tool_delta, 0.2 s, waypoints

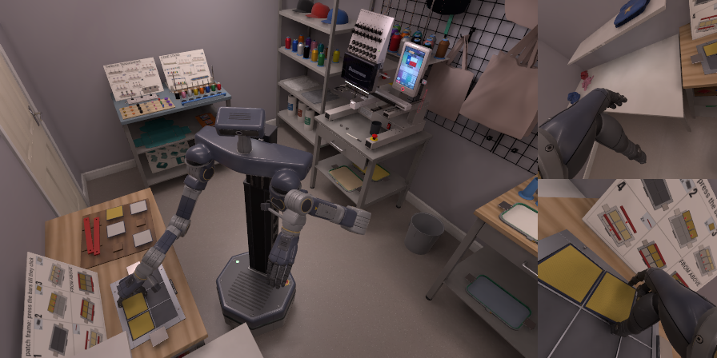R -558 1179 611, -14 99 5, -83 -9 -55, 57, tips 15 -2 125, 15 95 125, 6 45 63, -10 42 56, -22 42 50. L 28 860 555, 0 100 0, 43 0 90, 96, tips 15 12 123, 21 -106 124, 4 -106 125, -12 -107 122, -28 -104 102. Base. Camera 1203, 0 65 76, 100 0 0

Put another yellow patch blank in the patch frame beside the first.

R500499501505500500485t500509501i501492501m500500500r500499501l500500500 L500500500500500500500 B500500500
